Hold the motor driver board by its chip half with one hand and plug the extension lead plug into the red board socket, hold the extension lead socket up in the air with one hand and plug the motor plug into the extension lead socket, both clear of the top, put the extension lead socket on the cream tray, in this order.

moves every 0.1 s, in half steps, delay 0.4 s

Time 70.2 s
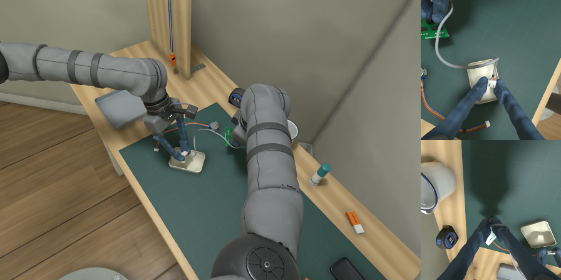C554 R530662367495594532443524422002e519585265 L492669357533592478445500416013e386604371

R520510477496480491500 L503502499
R534518462495468485500 L504502500502498501500
R542522452494460483500 L506504501501498503500
R546524446493456480500
R548524442493454480500 L503502502501498503500
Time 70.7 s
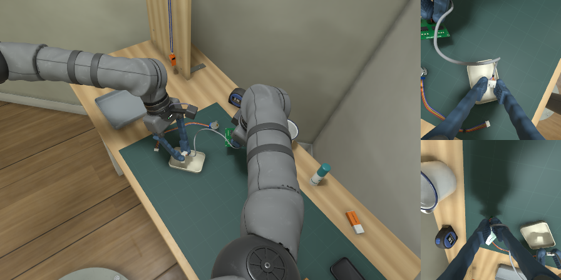C554 R531663366495595532446524419002e519586265 L492669357533592478445500416013e386604371

R550526441492452479500e516504468 L503502502
R549526443492452479500 L503502502503496502500
R547526447492452479500 L505504503
R543524451492452479500 L506504501502496504500
R535522460493450480500
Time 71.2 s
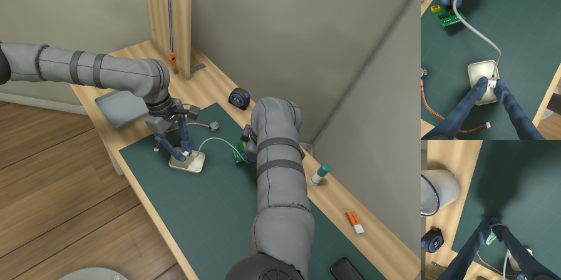C554 R540667356499596527474526407002e522588259 L492669357532592479446500416013e388603370

R526518476494450483500 L504504500501498503500
R515512490496450484500 L504504500501498503500
R505510503495450485500 L503504502
R497508512496450486500 L505502503501498503500
R492504518496448486500 L505502503
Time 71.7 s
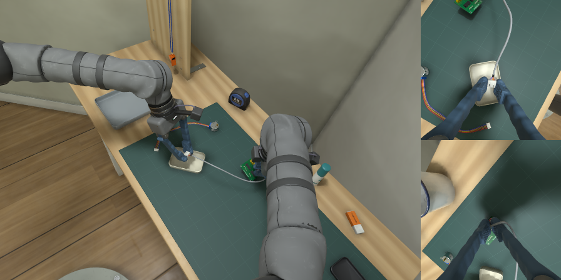C554 R548671348504597523508522403002e524589254 L493670357531593481448500414013e390603370

R489502523496448486500 L505502503503498502500
R486500529498448487500e487500527 L504502500503498502500
R485500530498448487500 L504502500
R482500531498448487500 L504502500501496503500
R479500532498448487500 L505504503
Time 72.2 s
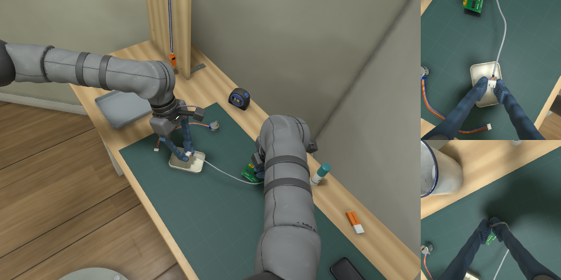C554 R548673349505597522538518409002e523591256 L494670358530594482449499414013e391603369

R478502534498448487500 L505504503501496503500
R475502534498448487500
R473502535496448486500 L503502502503498502500
R470502536496448486500 L503502502
R464502537499450486500 L506502501502498504500
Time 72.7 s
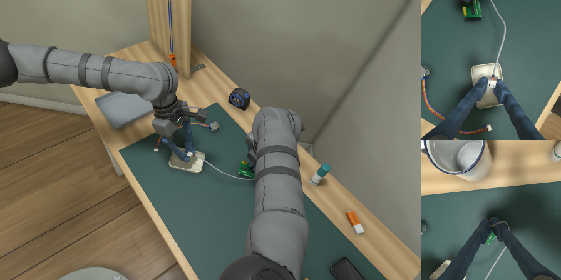C554 R544673355506597522571512430002e520592262 L495671358529594483451500413013e393602368

R462502538499450486500 L506504501
R456502539499450486500 L506504501501498503500
R454502540499448486500
R449502540500448484500e480500526 L503502502502496501500
R450500538500448484500e481498524 L503502502
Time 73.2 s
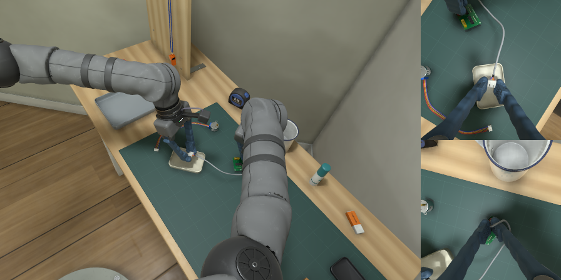C554 R538673362507597523591503458002e516593267 L496671358527595485452500412013e395602367

R450500538500450484500e481498524 L506502501501496503500
R459498534500460488500 L505504503501498503500
R469500526501470491500 L504504500501498503500
R482498515500482496500
hold
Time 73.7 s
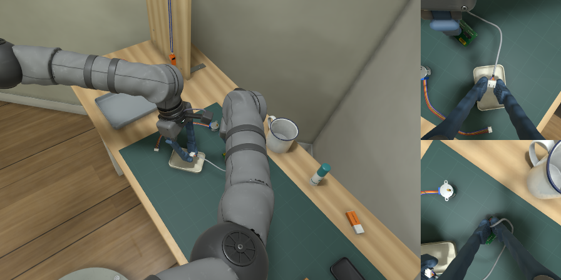C554 R530674369509596525599494487002e513593271 L497672359527595486453500412013e396602367

R496500502 L502500501
hold
hold
hold
R500502500498500499500
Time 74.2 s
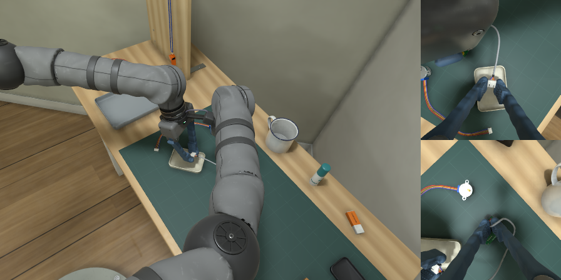C554 R525673373509596526599490504002e510594274 L497672359526596487454500411013e398601366

R500506500494500499500
R500508500492500498500
R500508500490500497500
R501508498492500498500
R501508498492500498500
R500506500494500499500
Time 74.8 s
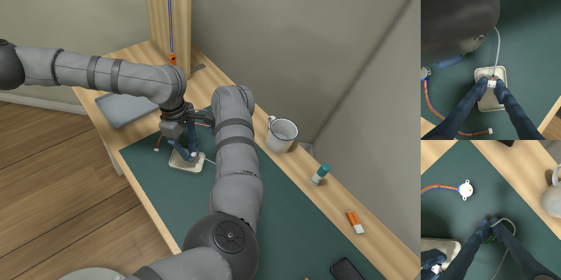C554 R525674373509596525599489504002e509594276 L498672359526596487454500411013e398601366

hold
hold
hold
hold
R500500500500500500510
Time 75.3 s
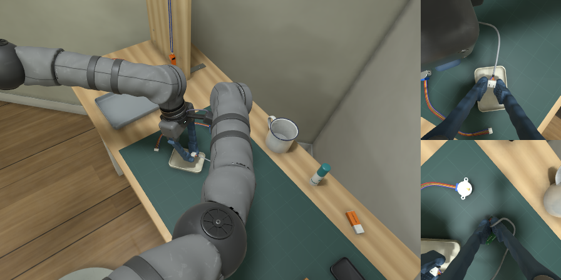C554 R525675373510597520599488505002e506594279 L498672359526596487454500411013e398601366

R500500500500500500507
hold
hold
hold
hold
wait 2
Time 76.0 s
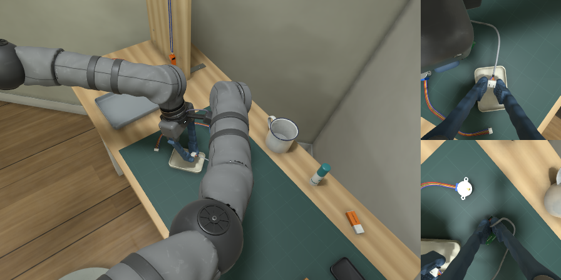C554 R525675373511598519599488505012e505594279 L498672359526596487454500411013e398601366

R501500491500500500505
R500498484
R502494473
R503484467
R504462470
R502438476
R500418484
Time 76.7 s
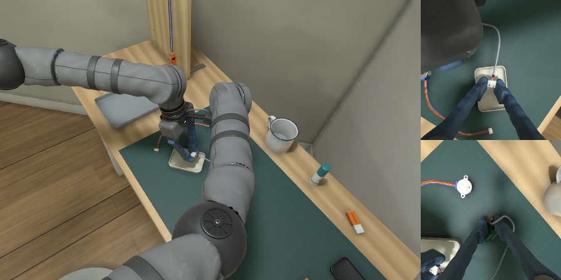C554 R525675371511597520599488505018e508594277 L498672359526596487454500411013e398601366

R501414487502500501500e532450472
R502432485514498504500
R501454482529496505500
R501476478541496510500
R500488477550494510500
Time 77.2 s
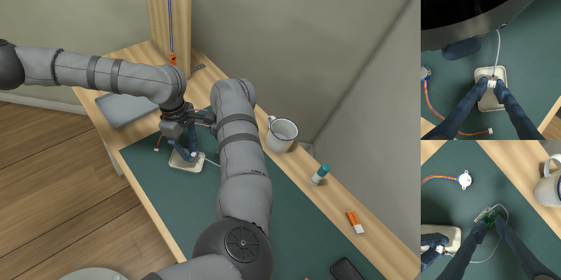C554 R525666367511597520599488505018e513590272 L498672359526596487454500411013e398601366

R499494478551494511500
R497496477553494512500
R499496478553494512500
R499496478553494512500
R499496478554492511500
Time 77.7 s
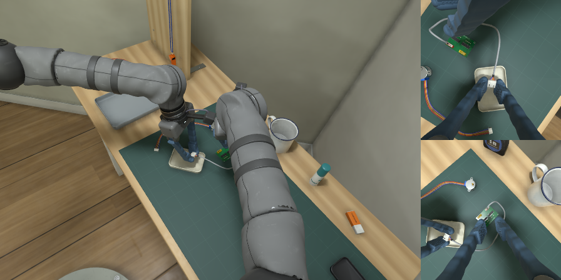C554 R526659363506590543600491505018e525589252 L498672359526596487454500411013e398601366

R496496479551492511500e506540399
R487496486542490508500e510496434
R487496490531490506500e518446469
R487498495523490504500e521406503
R480502498518490506500e519376534
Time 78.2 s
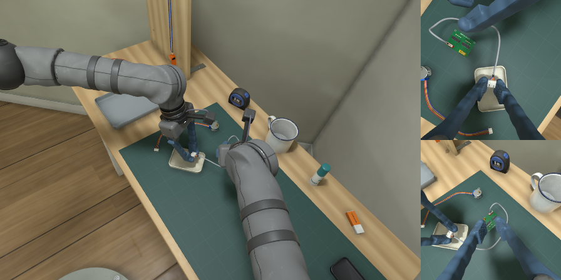C554 R525658359497571570600497507018e529599230 L498672359526596487454500411013e398601366

R490502494514490504500e511356557
R502496489511490502500e499346573
R506494485502484497500e487352582
R496494486494476494500e477370586
R480496491488468493500e470396584
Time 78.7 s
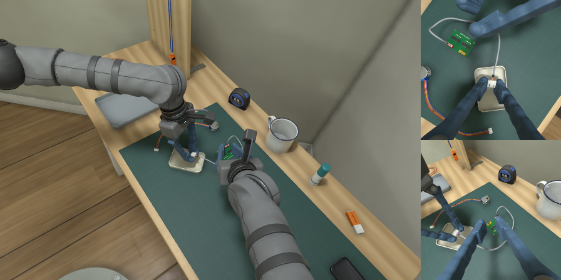C554 R521658358489558581599499514018e532584230 L498672359526596487454500411013e398601366

R468498495483460493500e470426575
R463500497482454492500e473452563
R459502499482450492500e474472557
R457504498482450492500e475484555
R457502498482448492500e475490555
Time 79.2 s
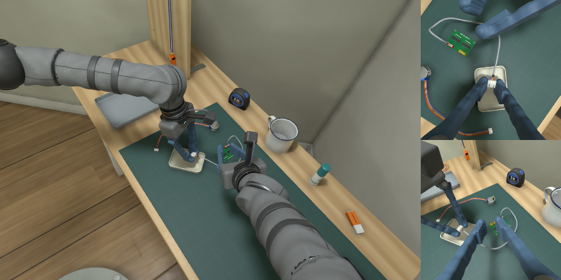C554 R521657357481558579597497526018e530564242 L498672359526596487454500411013e398601366

R457502498484448491500
R459500499487448495500
R459500499489448496500e476518553
R458498501491448499500e478530550
R458500501491448499500e477540547
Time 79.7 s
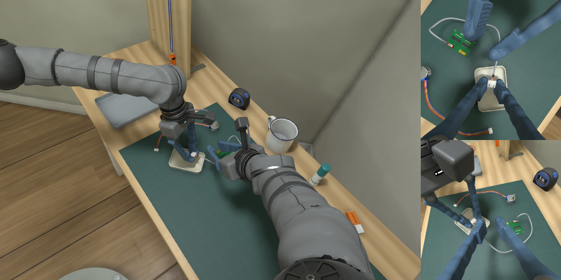C554 R513657357461567564583496555018e525558253 L498672359526596487454500411013e398601366

R459506499493450500500e475550550
R466512499496458500500e478550542
R478518499497472501500e486544529
R489518498e492534514
Re497520505
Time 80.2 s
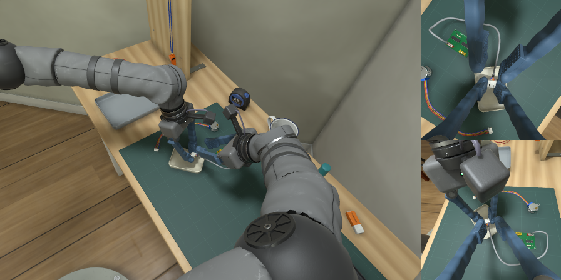C554 R504657357443572540557499582018e520563265 L498672359526596487454500411013e398601366

hold
hold
hold
hold
R502510501
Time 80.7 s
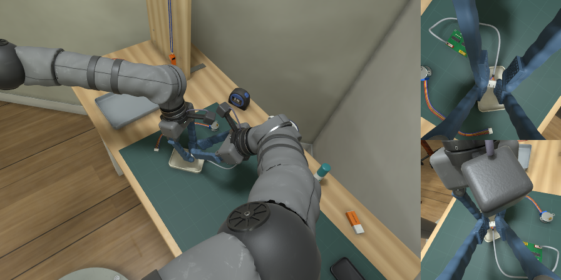C554 R501659357438572532547500589018e518569268 L498672359526596487454500411013e398601366

R502522501e500524500
R502534501498498499500e500538500
R502538501e501546498
R502538501e500544496
R502534501e500538496
R500526500e501528494
R500518500e501522494
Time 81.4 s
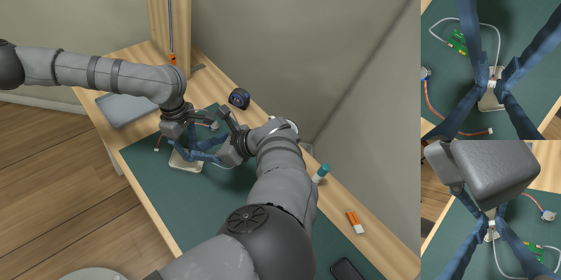C554 R502662357438572532546500589018e518574269 L498672359526596487454500411013e398601366

hold
hold
hold
hold
hold
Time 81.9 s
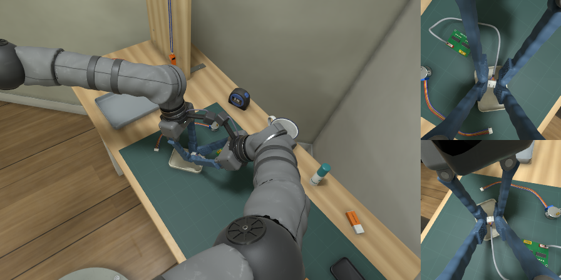C554 R502668357439572531546501589018e518579268 L498672359526596487454500411013e398601366

R500500500500500500482
hold
hold
hold
hold
hold
